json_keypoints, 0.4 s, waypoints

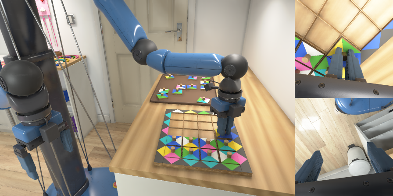R 259 -239 84, 0 0 -100, 0 100 0, 94. L 624 146 34, 0 0 -100, 69 72 0, 12. Base. Camera 672 -436 430, -46 77 -44, 87 48 -5
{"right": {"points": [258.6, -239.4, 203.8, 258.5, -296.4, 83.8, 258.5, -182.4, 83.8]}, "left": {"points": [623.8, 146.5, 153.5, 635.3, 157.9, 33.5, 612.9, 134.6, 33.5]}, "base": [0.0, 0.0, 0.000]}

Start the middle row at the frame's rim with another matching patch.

{"right": {"points": [258.4, -239.3, 203.9, 258.4, -296.3, 83.9, 258.4, -182.3, 83.9]}, "left": {"points": [624.1, 146.2, 148.3, 643.0, 165.1, 28.3, 605.9, 126.8, 28.3]}, "base": [0.1, -0.1, 0.000]}
